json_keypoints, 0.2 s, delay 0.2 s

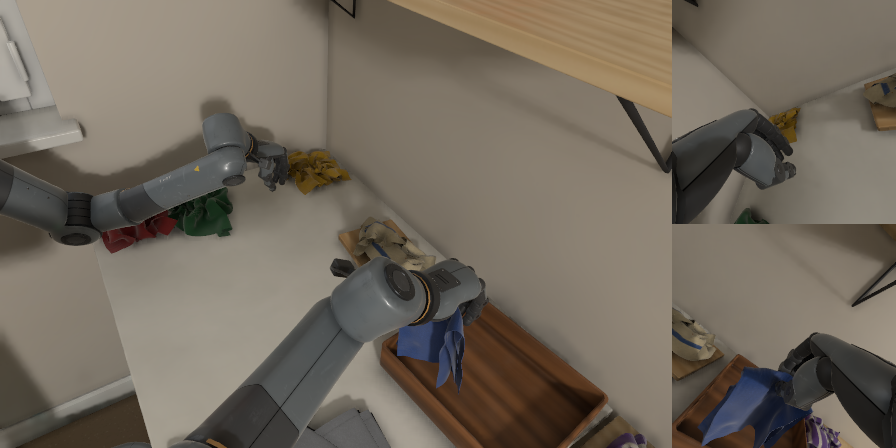R 739 -202 219, 34 7 -94, 91 22 35, 0, tips 17 42 121, 24 57 124, 6 58 124, -13 53 121. L 630 331 125, 11 8 -99, -78 -61 -14, 10, tips 17 -33 124, 25 -60 125, 6 -60 125, -14 -61 121. Camera 405 -538 740, 31 70 -64, 92 -38 3
{"right": {"points": [698.0, -210.0, 331.2, 729.5, -203.9, 215.1, 747.8, -199.6, 222.1], "thumb": [17.5, 42.3, 121.3], "index": [24.4, 57.2, 123.9], "middle": [5.6, 57.7, 123.8], "ring": [-13.1, 53.0, 121.1]}, "left": {"points": [616.7, 320.9, 243.9, 618.1, 321.6, 123.0, 641.9, 340.2, 127.2], "thumb": [16.9, -33.1, 123.7], "index": [24.7, -60.0, 124.9], "middle": [5.6, -60.2, 124.8], "ring": [-13.8, -60.7, 120.8]}}

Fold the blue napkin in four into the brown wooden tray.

{"right": {"points": [698.2, -210.2, 331.0, 729.2, -203.4, 214.9, 747.5, -199.1, 221.8], "thumb": [18.7, 54.7, 116.2], "index": [23.4, 47.3, 119.9], "middle": [5.6, 53.7, 121.7], "ring": [-13.2, 53.3, 121.1]}, "left": {"points": [616.8, 321.1, 243.9, 617.9, 321.7, 122.9, 642.1, 340.6, 127.2], "thumb": [16.9, -32.8, 123.8], "index": [24.6, -60.6, 124.9], "middle": [5.6, -60.3, 125.0], "ring": [-14.0, -60.7, 120.8]}}
